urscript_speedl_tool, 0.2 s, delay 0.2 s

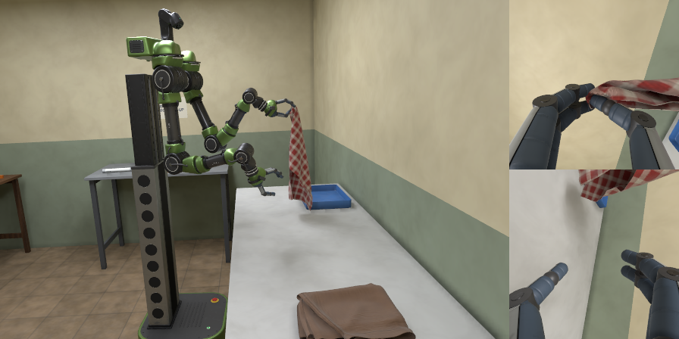R 80 434 1670, 73 47 49, 39 -88 26, 71, tips 0 -44 146, 12 44 146, -12 44 146. L 198 100 1986, 100 0 3, 0 100 0, 0, tips 0 3 140, 12 -7 144, -12 -5 144. Base. Camera 709, -1 21 98, 100 4 0

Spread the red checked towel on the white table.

speedl(in_tool([0.000, 0.000, 0.000, 0.00, 0.00, 0.00]), a=5) # right
rq_move(112) # right
set_thumb([0.000, 0.000, 0.000]) # right
set_index([0.000, 0.000, 0.000]) # right
set_middle([0.000, 0.000, 0.000]) # right
speedl(in_tool([0.000, 0.000, 0.000, 0.00, 0.00, 0.00]), a=5) # left
rq_move(255) # left
set_thumb([0.000, 0.000, 0.000]) # left
set_index([0.000, 0.000, 0.000]) # left
set_middle([0.000, 0.000, 0.000]) # left
set_base([0.000, 0.000, 0.00])
